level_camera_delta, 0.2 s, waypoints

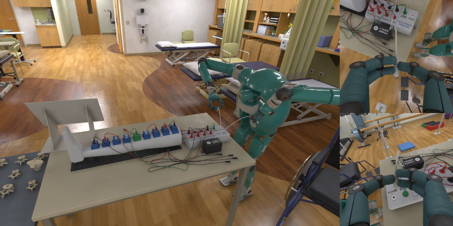R 369 685 1290, 15 45 -88, -99 11 -11, 2, tips 0 -11 129, 12 7 130, -12 9 130. L 518 610 1013, -32 89 33, 80 7 60, 2, tips 0 11 128, 12 -8 129, -12 -9 129. Base. Camera 912, 1 49 87, 100 -2 0

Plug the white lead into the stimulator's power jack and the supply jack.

R512522500471494489498t500517488i500487492m500485491 L502515514496511497498t500485488i500513492m500513492
